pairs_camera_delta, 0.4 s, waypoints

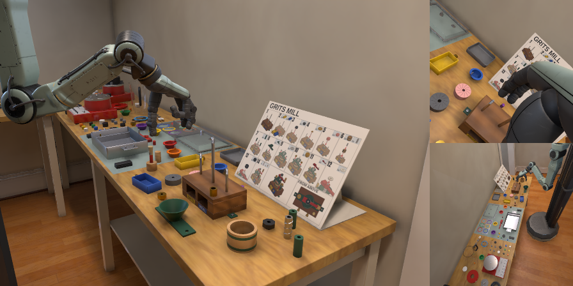R -130 -49 1052, 0 94 33, 75 -22 62, 97, tips 20 -2 148, 31 114 150, 8 115 150, -14 48 80. Base. Camera 1327, 0 -94 -33

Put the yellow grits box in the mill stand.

position x=+0 y=+0 z=+0 thumb thumb_x=+0 thumb_y=+0 thumb_z=+0 index index_x=+0 index_y=+0 index_z=+0 middle middle_x=+0 middle_y=+0 middle_z=+0 ring ring_x=+0 ring_y=-1 ring_z=-1 | base forward=+1 left=+0 turn_left=-10.7
